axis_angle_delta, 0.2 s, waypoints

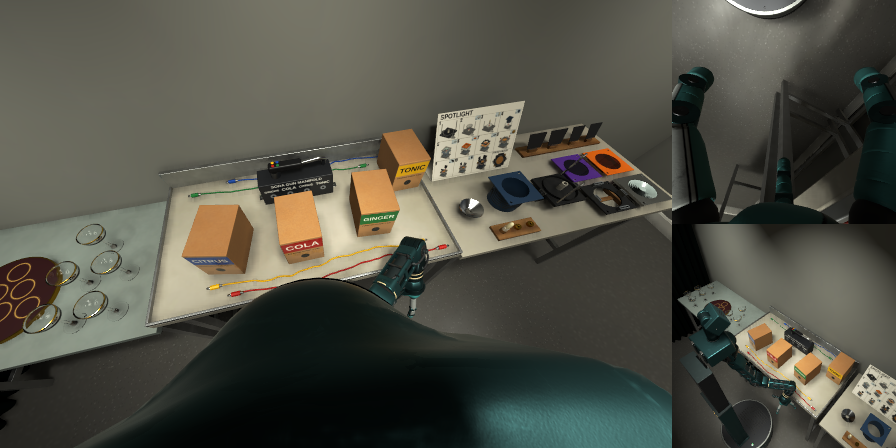R 262 -299 797, 0 0 -100, 100 0 0, 148, tips 0 -84 153, 73 42 153, -73 42 153. Base. Camera 96 -14 1656, 50 -10 -86, -20 -98 0

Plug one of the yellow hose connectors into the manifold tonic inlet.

stay
